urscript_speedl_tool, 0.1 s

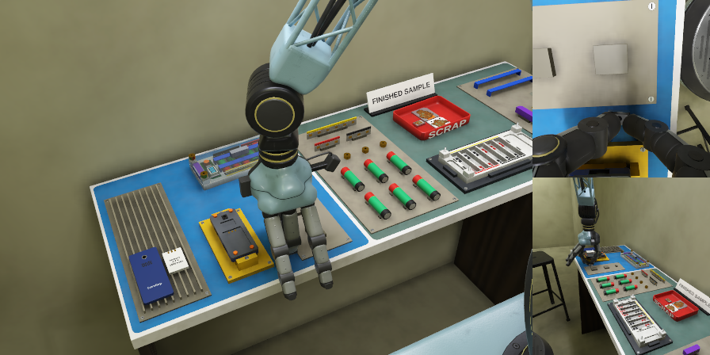R -14 646 641, 0 100 0, 30 0 -95, 1, tips 0 -13 176, 30 117 163, 0 12 178, -30 117 163. Base. Camera 670, -4 62 78, 100 7 0

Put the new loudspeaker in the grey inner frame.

speedl(in_tool([0.000, 0.000, -0.024, 0.00, 0.00, 0.00]), a=5)
rq_move(254)
set_thumb([0.000, 0.000, 0.000])
set_index([0.000, -0.027, 0.015])
set_middle([0.000, 0.000, 0.000])
set_ring([0.000, -0.032, 0.021])
set_base([0.000, 0.000, 0.00])
